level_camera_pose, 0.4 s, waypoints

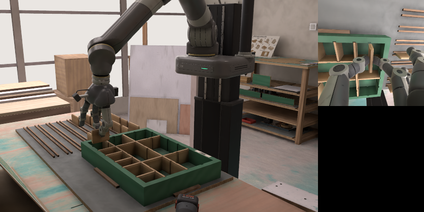R -211 374 1126, -7 99 10, -58 -13 81, 2, tips 0 -14 175, 30 95 176, 0 11 177, -30 95 176. Base. Camera 502, 0 25 97, 100 0 0
R447594531493599510442487581002t500500500i500500500m500500500r500500500 B500500500

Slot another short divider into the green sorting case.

R447595531494599510443488581000t500525487m500461475 B500500499
